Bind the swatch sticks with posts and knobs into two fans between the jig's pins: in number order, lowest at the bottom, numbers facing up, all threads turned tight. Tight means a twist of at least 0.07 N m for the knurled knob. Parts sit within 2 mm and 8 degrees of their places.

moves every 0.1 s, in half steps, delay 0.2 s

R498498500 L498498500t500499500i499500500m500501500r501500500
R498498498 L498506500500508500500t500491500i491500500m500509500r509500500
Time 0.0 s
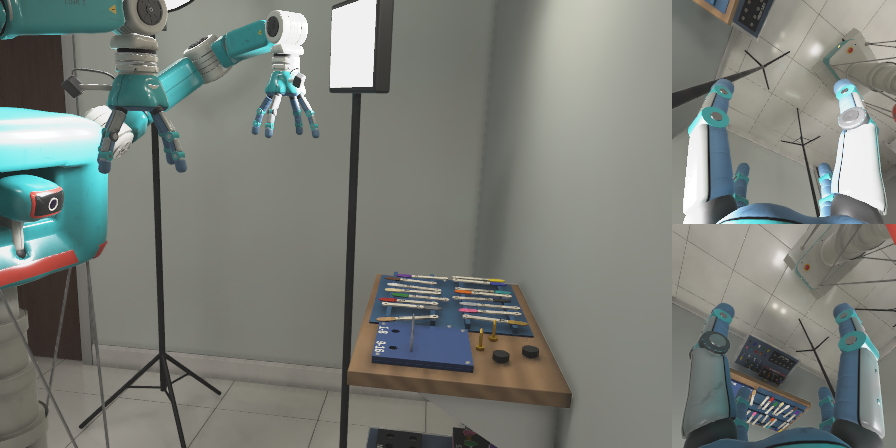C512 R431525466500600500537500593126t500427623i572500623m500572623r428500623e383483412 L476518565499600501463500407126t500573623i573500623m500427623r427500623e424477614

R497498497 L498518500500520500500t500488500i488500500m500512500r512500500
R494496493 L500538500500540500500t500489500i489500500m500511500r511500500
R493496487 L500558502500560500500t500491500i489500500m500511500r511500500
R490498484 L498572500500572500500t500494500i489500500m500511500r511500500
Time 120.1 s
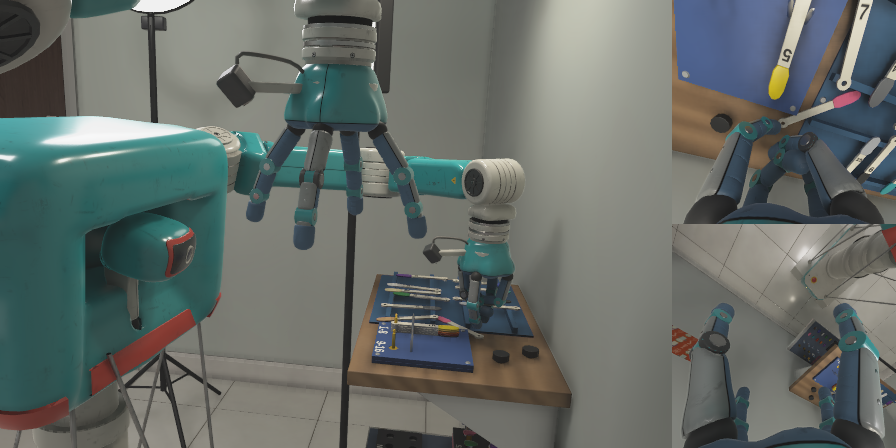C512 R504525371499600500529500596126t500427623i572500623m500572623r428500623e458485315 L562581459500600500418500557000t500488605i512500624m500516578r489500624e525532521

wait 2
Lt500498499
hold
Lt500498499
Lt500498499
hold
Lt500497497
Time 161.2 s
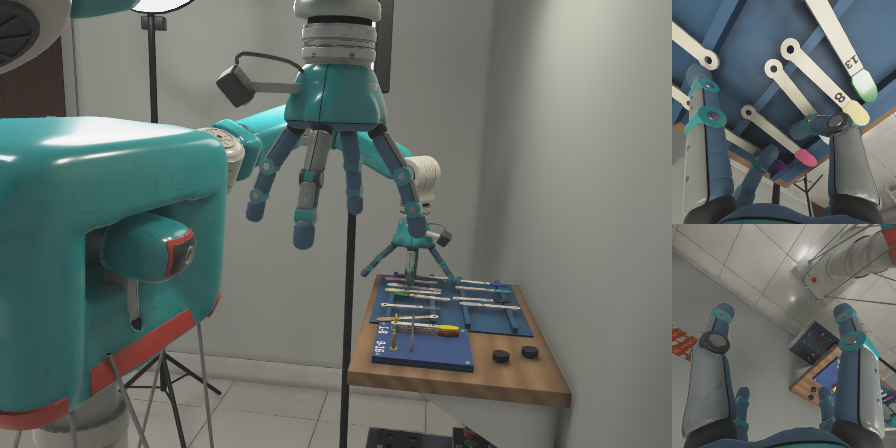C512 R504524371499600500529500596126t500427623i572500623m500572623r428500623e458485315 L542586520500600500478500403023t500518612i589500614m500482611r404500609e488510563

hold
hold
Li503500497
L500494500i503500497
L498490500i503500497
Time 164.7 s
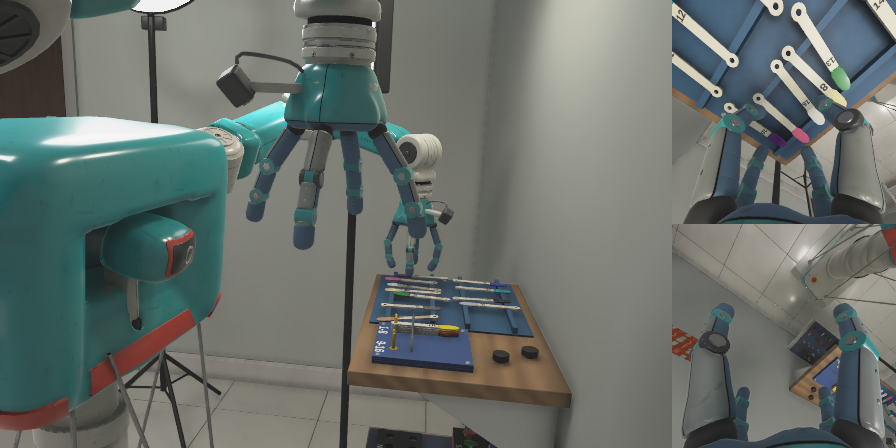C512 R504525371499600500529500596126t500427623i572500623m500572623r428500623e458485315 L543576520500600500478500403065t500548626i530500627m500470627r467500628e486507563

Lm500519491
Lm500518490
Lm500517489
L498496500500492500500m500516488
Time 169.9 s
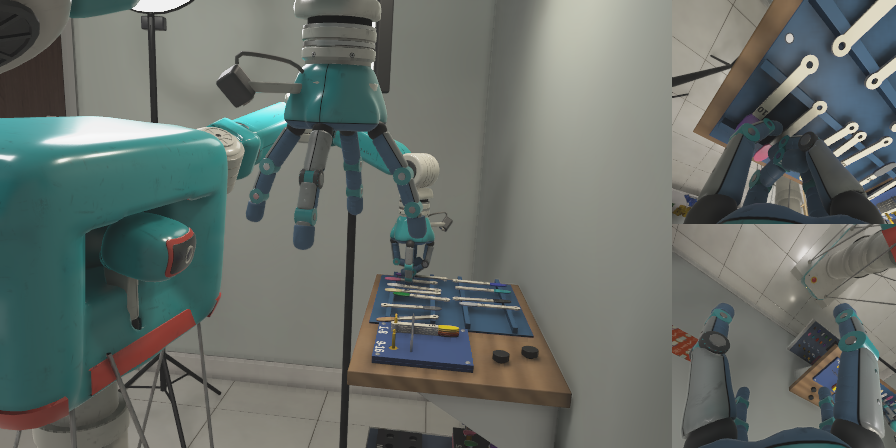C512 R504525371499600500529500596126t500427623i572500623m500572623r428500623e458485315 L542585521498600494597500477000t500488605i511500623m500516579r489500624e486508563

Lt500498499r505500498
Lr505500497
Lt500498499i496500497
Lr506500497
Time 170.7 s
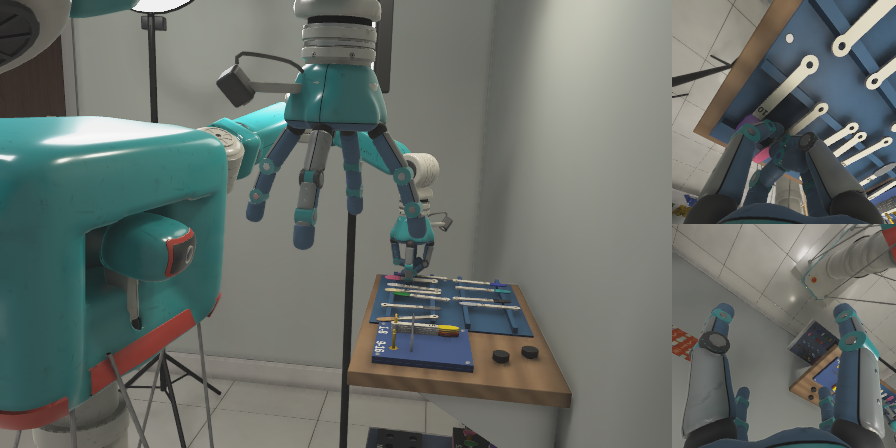C512 R504525371499600500529500596126t500427623i572500623m500572623r428500623e458485315 L542585521498600494597500477000t500489607i510500622m500516579r490500623e486508563

L498492500t500498498i498500500
L500492500
L500492500
hold
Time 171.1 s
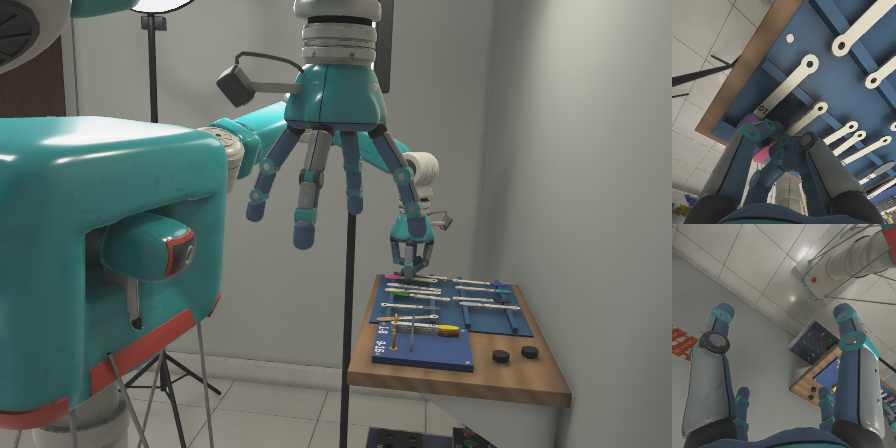C512 R504525371499600500529500596126t500427623i572500623m500572623r428500623e458485315 L542584521498600494597500477000t500489606i511500623m500516579r490500623e486508563

L498494500
hold
hold
hold
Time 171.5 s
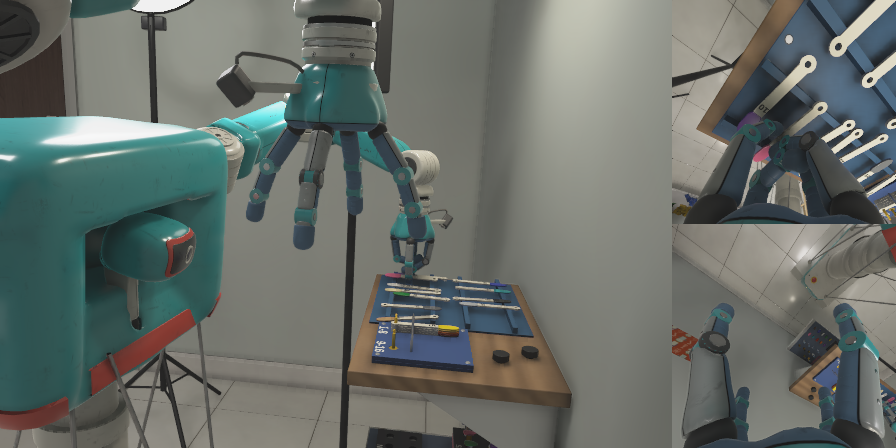C512 R504525371499600500529500596126t500427623i572500623m500572623r428500623e458485315 L542584521498600494597500477000t500489606i510500624m500516579r490500623e486508563

Lt500497497i496500499r502500500
Lt500497496i497500499r503500499
Li497500500r503500500
Lt500498497i496500499r504500499
Lr505500498
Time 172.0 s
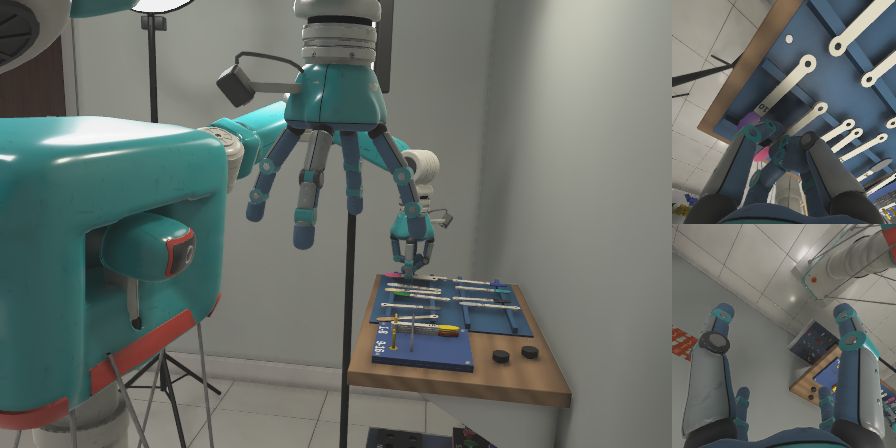C512 R504525371499600500529500596126t500427623i572500623m500572623r428500623e458485315 L542584521498600494597500477000t500488605i510500624m500516579r490500624e486508563

Li495500498
hold
hold
hold
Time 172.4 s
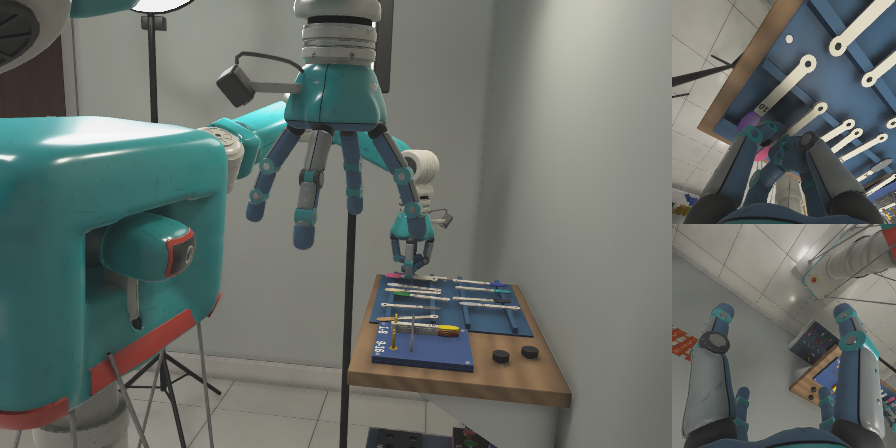C512 R504525371499600500529500596126t500427623i572500623m500572623r428500623e458485315 L542584521498600494597500477000t500488604i509500624m500516579r490500624e486508563

L498498500504500499500
L498498498510498498500
L497496497518500496500
L499496496523500495500
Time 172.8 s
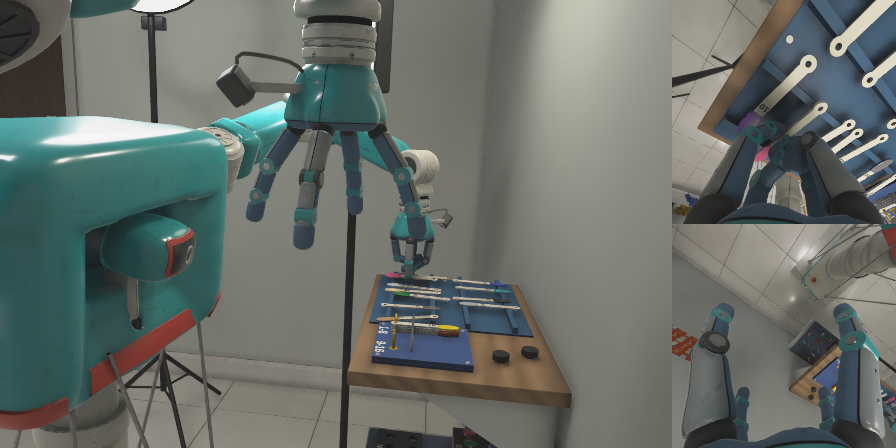C512 R504524371499600500529500596126t500427623i572500623m500572623r428500623e458485315 L542584521499600496597500477000t500488604i509500624m500516579r490500624e486508563

L499496496527500494500
L497496497527500494500
L497496497529500492500
L497498497529500492500
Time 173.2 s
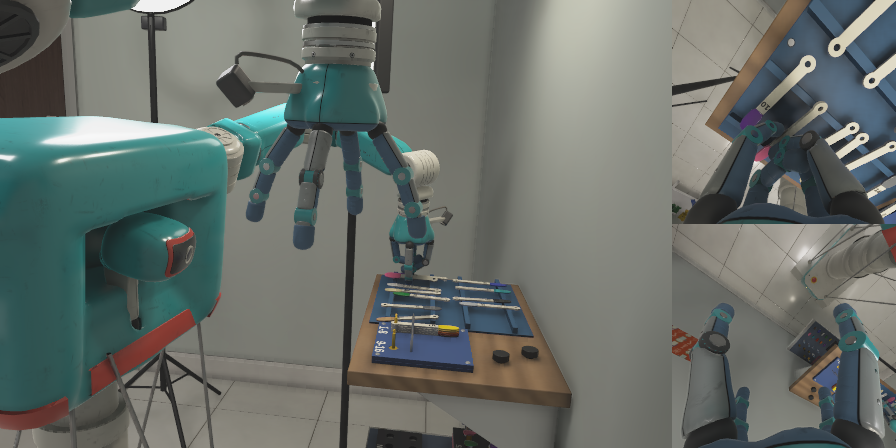C512 R504525371499600500529500596126t500427623i572500623m500572623r428500623e458485315 L542583520503599513597500477000t500488605i509500624m500516579r490500624e491509561

L497498497527500494500
L500498498525498494500
L500498498520500496500
L498498498514500497500e516500488
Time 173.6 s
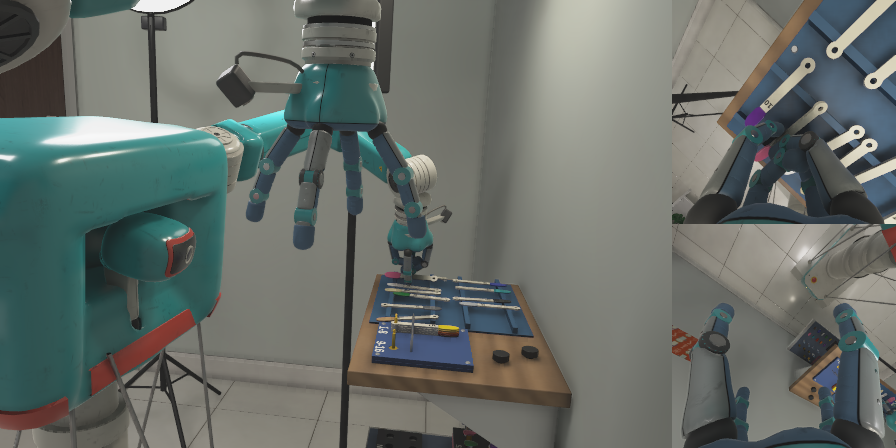C512 R504525371499600500529500596126t500427623i572500623m500572623r428500623e458485315 L542583520508594533597500477000t500489604i509500624m500516579r490500624e497512557

hold
hold
hold
hold
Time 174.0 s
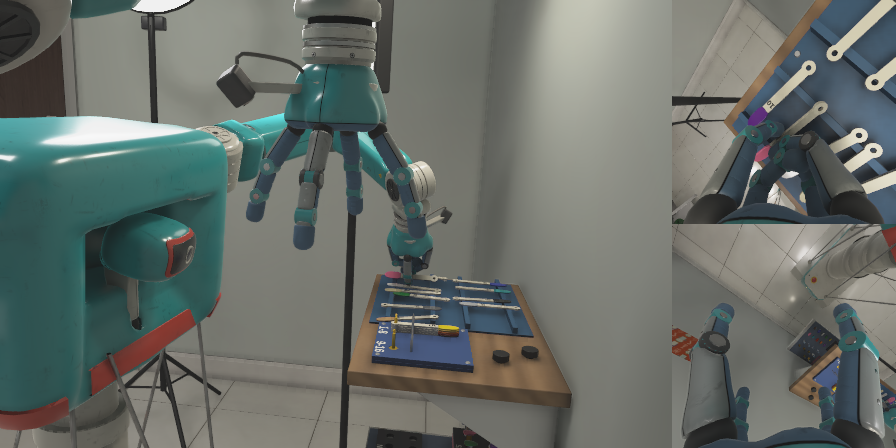C512 R504525371499600500529500596126t500427623i572500623m500572623r428500623e458485315 L542583520510591541597500477000t500488604i509500624m500516579r490500624e499512556

hold
Lt500497496i503500500r497500500
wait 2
Lt500497497i503500500r497500500
Li503500500r497500500
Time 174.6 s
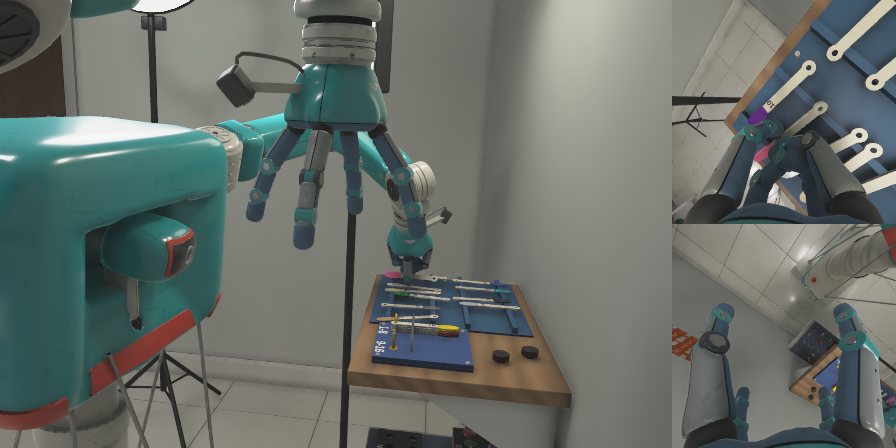C512 R504524371499600500529500596126t500427623i572500623m500572623r428500623e458485315 L542583520510591541597500478000t500488604i511500624m500516579r488500624e499512556

hold
Lt500498497i502500500
Lr499500499
hold
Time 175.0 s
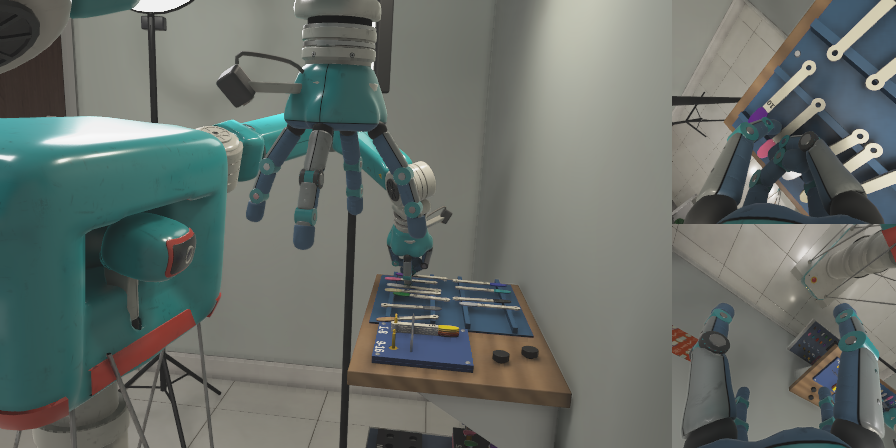C512 R504525371499600500529500596126t500427623i572500623m500572623r428500623e458485315 L542583520510591541597500478000t500488603i514500624m500516579r485500624e499512556

Lt500497497i501500499
hold
Lt500497497
Lt500497500
L500496498
L499498494
L496498491t500498499
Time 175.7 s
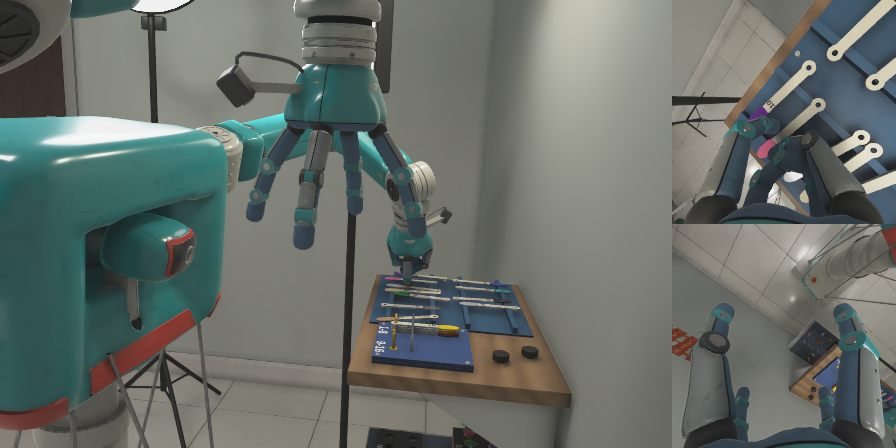C512 R504525371499600500529500596126t500427623i572500623m500572623r428500623e458485315 L542583520510591541597500478000t500488605i515500623m500516579r485500623e499512556

L496496491t500498499
L496492491t500498499
L496488491
L497484497496500501500t500497497
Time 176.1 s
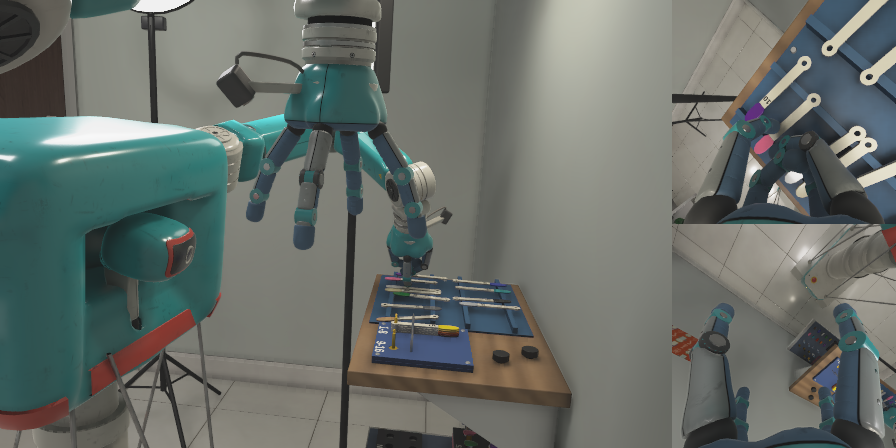C512 R504525371499600500529500596126t500427623i572500623m500572623r428500623e458485315 L541583518510591541597500478000t500489607i515500623m500516579r485500623e500512555

L498480502490500502500t500497496
L500484508480500504500
L500488510475500506500t500497497
L501490512471500506500
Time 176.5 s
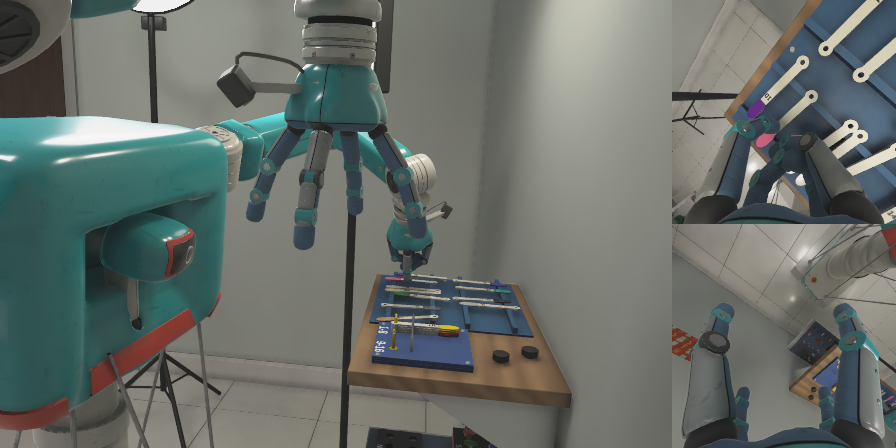C512 R504525371499600500529500596126t500427623i572500623m500572623r428500623e458485315 L541580518508594534597500477000t500488605i515500623m500516579r485500623e497510557

L503490512469500507500
L503490512469500507500
L501490512471500506500
L500492508477500505500t500498498
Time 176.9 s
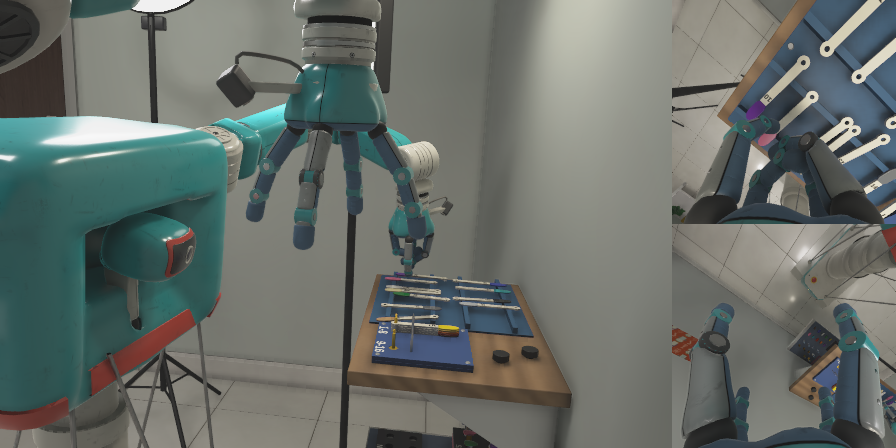C512 R504525371499600500529500596126t500427623i572500623m500572623r428500623e458485315 L542579520503599512597500478000t500488605i515500623m500516579r485500623e489508561

L501494504484500501500
L500496502t500498499
hold
Lt500498499
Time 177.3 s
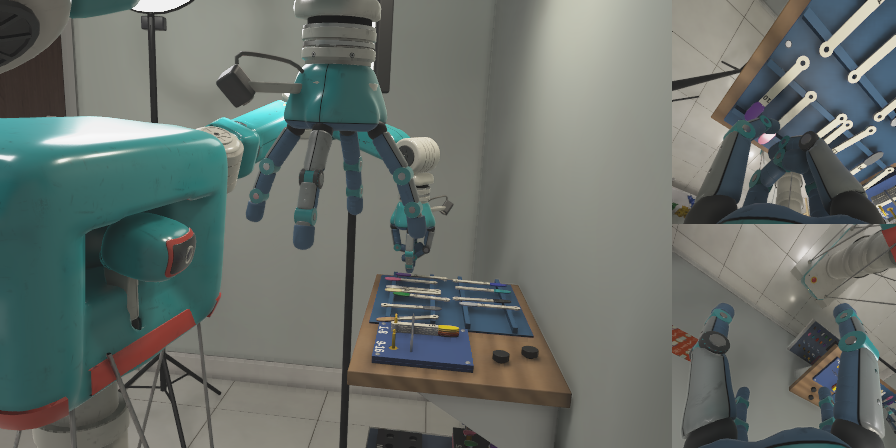C512 R504525371499600500529500596126t500427623i572500623m500572623r428500623e458485315 L542578520501600500597499478000t500488606i515500623m500516579r485500623e485506563

hold
Lt500497497
Lt500497496
hold
hold
Lt500497497
hold
L498498500t500497498
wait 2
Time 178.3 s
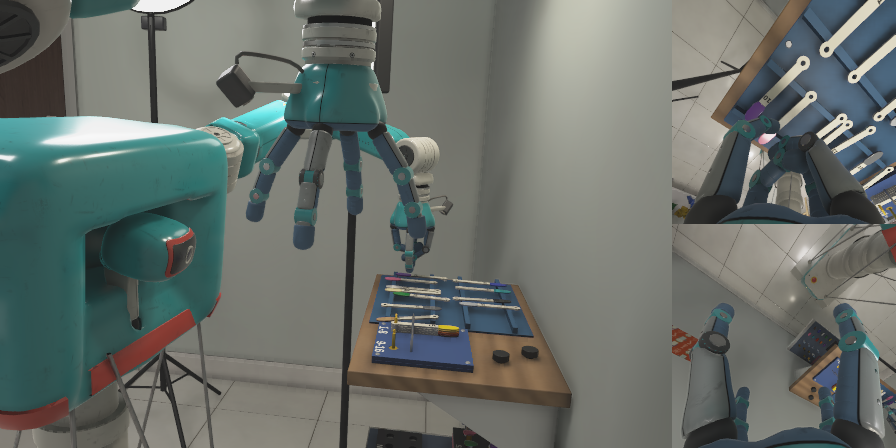C512 R504525371499600500529500596126t500427623i572500623m500572623r428500623e458485315 L542578520501600500597499478000t500488605i515500623m500516579r485500623e485506563

L498504502497500503500t500498499
L498512502495500503500
L498520502492498502500t500498499
L499522504490496502500t500498499
L501522504
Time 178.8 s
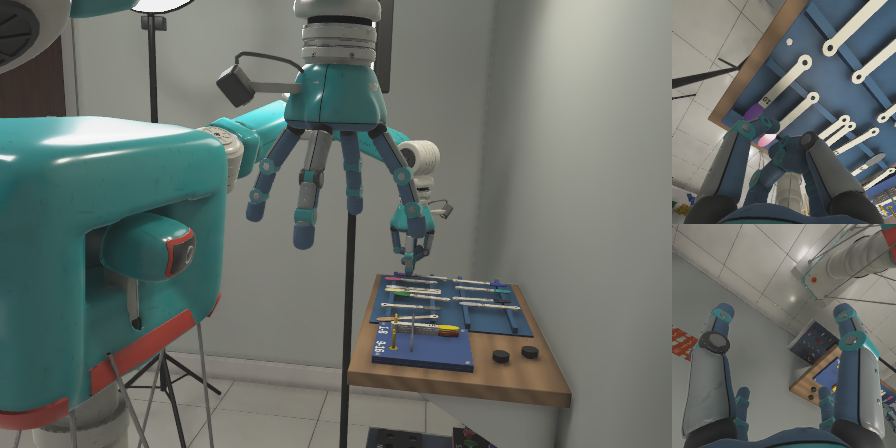C512 R504525371499600500529500596126t500427623i572500623m500572623r428500623e458485315 L542581521499600497598500478000t500488607i515500623m500516579r485500623e486507563

L500518502t500497496
L498512500
L498506498
Lt500497497
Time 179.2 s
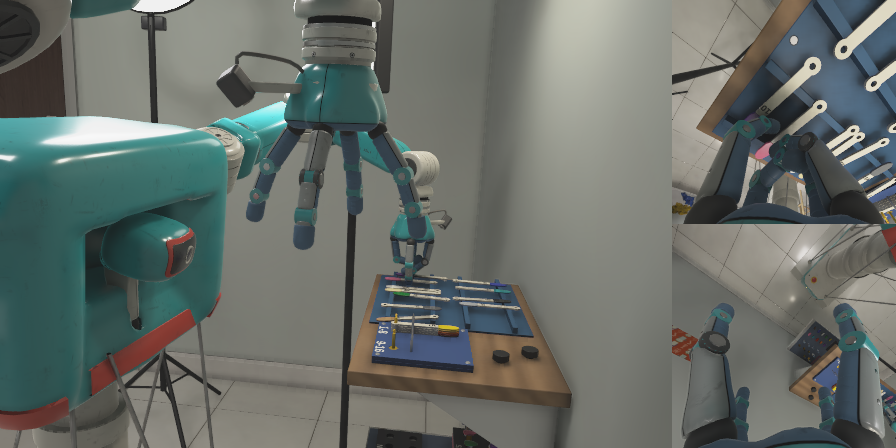C512 R504525371499600500529500596126t500427623i572500623m500572623r428500623e458485315 L542585521498600494598500480000t500488606i515500623m500515579r485500623e486508563

hold
hold
Li498500500r502500500
Li495500500r505500500
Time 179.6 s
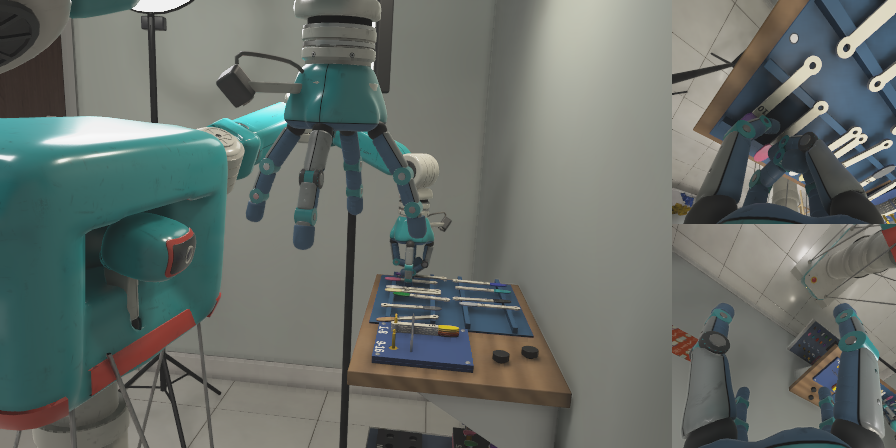C512 R504525371499600500529500596126t500427623i572500623m500572623r428500623e458485315 L542585521498600494598500480000t500488605i515500623m500516579r485500623e486508563

Lt500498498
Lt500498499
hold
hold
Lt500498499i498500500r502500499
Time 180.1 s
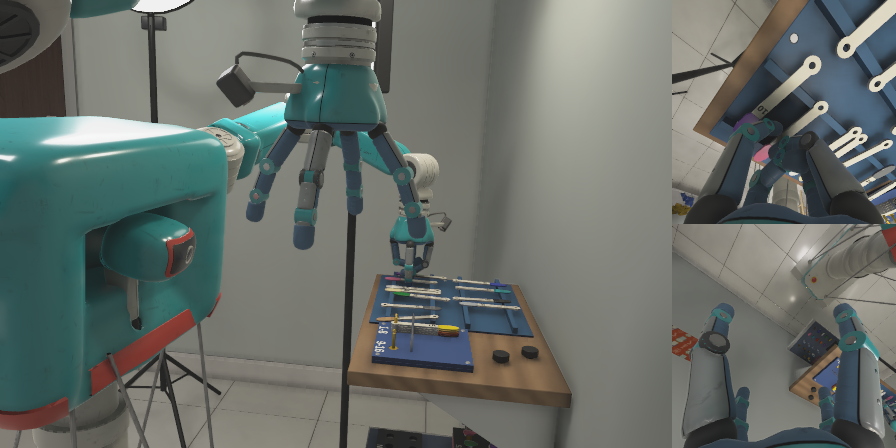C512 R504525371499600500529500596126t500427623i572500623m500572623r428500623e458485315 L542585521498600494598500480000t500488607i511500623m500516579r489500624e486508563

Li497500500r503500499
Lt500497496i496500499r504500498
Li495500499r505500498
Li495500498
Li495500497r505500498
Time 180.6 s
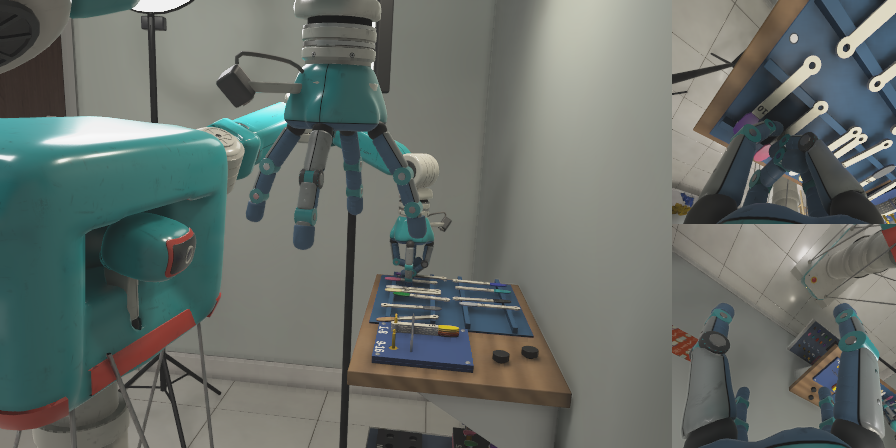C512 R504525371499600500529500596126t500427623i572500623m500572623r428500623e458485315 L542585521498600494598500480000t500488606i510500624m500515579r490500623e486508563

Li495500496r505500498
Li497500496r500500498
Lr497500498
Li501500499r495500499
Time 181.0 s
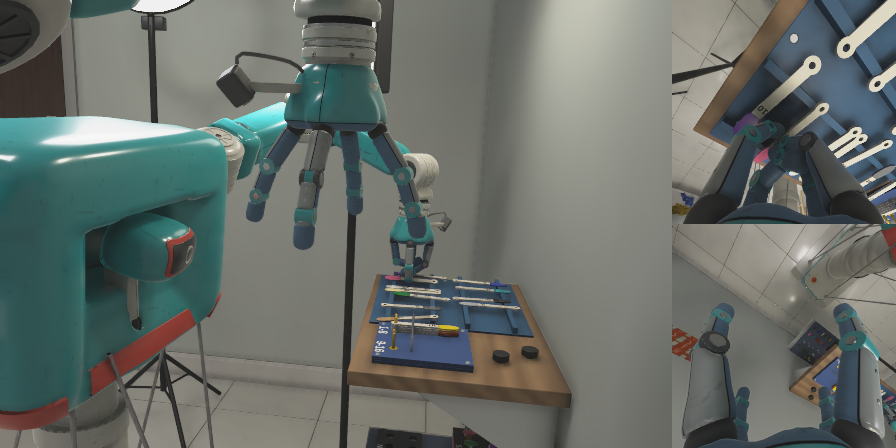C512 R504525371499600500529500596126t500427623i572500623m500572623r428500623e458485315 L542585521498600494598500480000t500488605i507500621m500516579r491500623e486508563

Lt500498498i503500502r495500501
Lt500498499i503500503r497500502
hold
Lt500498499r499500501
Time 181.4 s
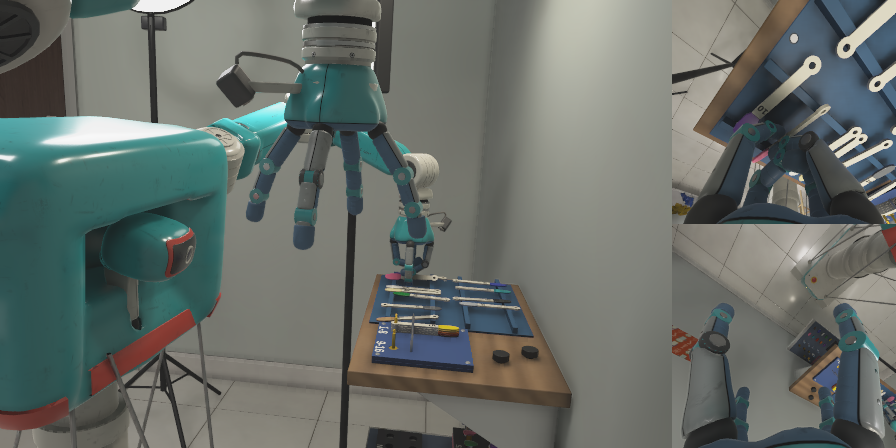C512 R504525371499600500529500596126t500427623i572500623m500572623r428500623e458485315 L542585521498600494598500480000t500488605i509500622m500516579r486500622e486508563

Lt500498499
hold
Lt500497497
Lt500497496
hold
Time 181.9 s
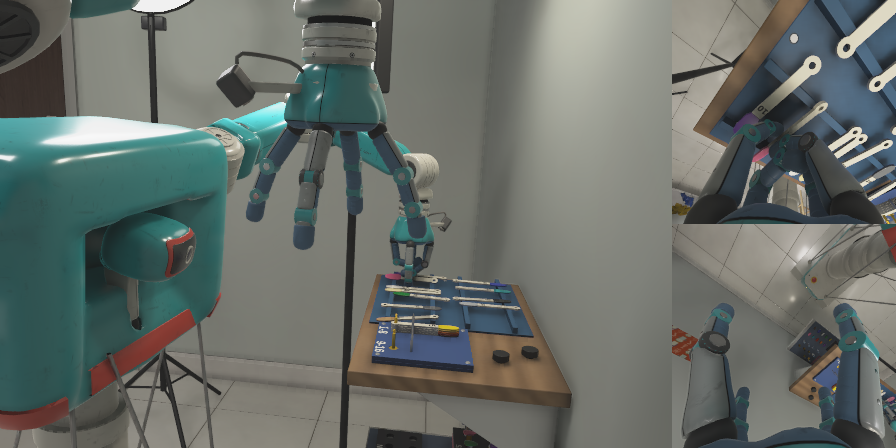C512 R504525371499600500529500596126t500427623i572500623m500572623r428500623e458485315 L542585521498600494598500480000t500488605i510500623m500516579r485500623e486508563

hold
Lt500497497
hold
L500496500t500497498
L500494498
L497492497
Lt500498498
L498494498t500498499
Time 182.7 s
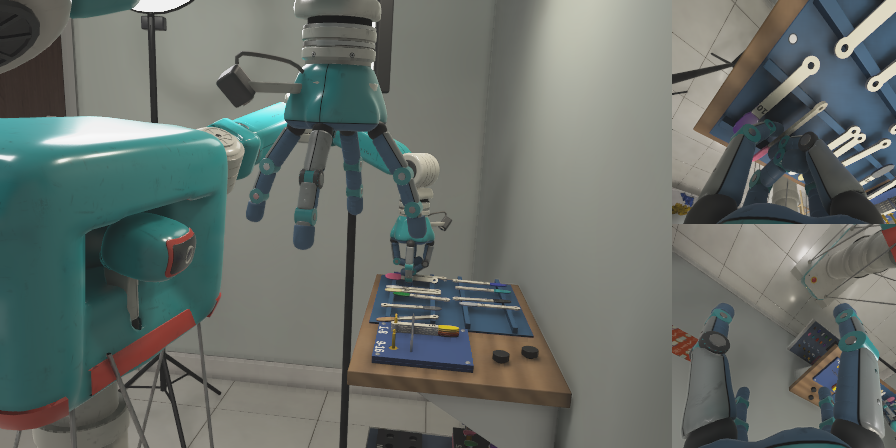C512 R504525371499600500529500596126t500427623i572500623m500572623r428500623e458485315 L542585520498600494598500480000t500488606i510500623m500516579r485500623e486508563

hold
Lt500498499
hold
Lt500497496
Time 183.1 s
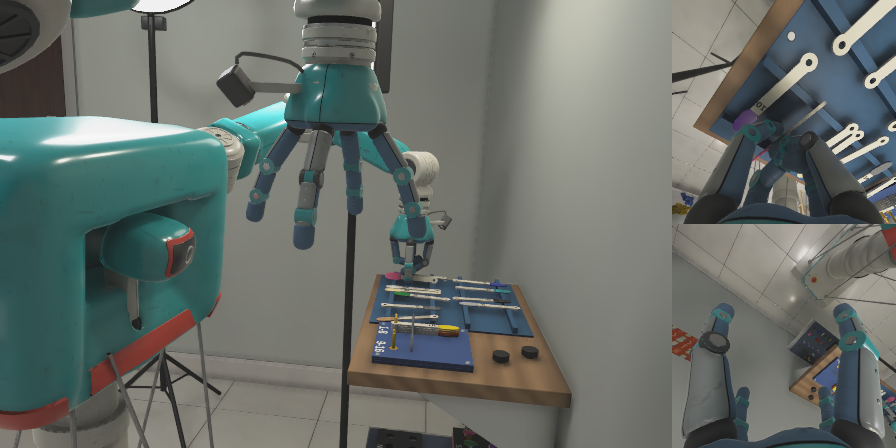C512 R504525371499600500529500596126t500427623i572500623m500572623r428500623e458485315 L542584520498600494598500480000t500489607i510500623m500516579r485500623e486508563

hold
hold
L500496498t500497497
L500494498
